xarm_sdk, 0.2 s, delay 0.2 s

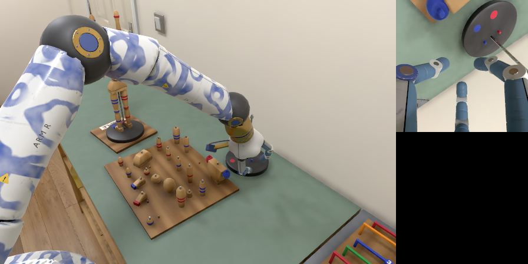R 692 131 103, 47 11 -87, 79 38 48, 41, tips 0 -29 146, 24 14 146, -25 14 146. Base. Camera 204 -283 624, 48 67 -56, 81 -59 -1
arm.set_servo_cartesian([691.7, 131.4, 102.9, 151.3, 5.3, 113.1])
arm.set_gripper_position(248)
arm.move_thumb(0.0, -29.2, 146.2)
arm.move_index(24.4, 14.2, 146.5)
arm.move_middle(-25.0, 14.0, 146.5)
base.move(0.0, 0.0, 0.0)

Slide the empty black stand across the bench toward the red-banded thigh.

arm.set_servo_cartesian([696.6, 134.3, 100.4, 150.5, 5.3, 112.7])
arm.set_gripper_position(262)
arm.move_thumb(0.0, -29.6, 146.3)
arm.move_index(25.6, 14.8, 146.9)
arm.move_middle(-26.4, 14.6, 146.8)
base.move(-0.1, 0.0, 0.0)
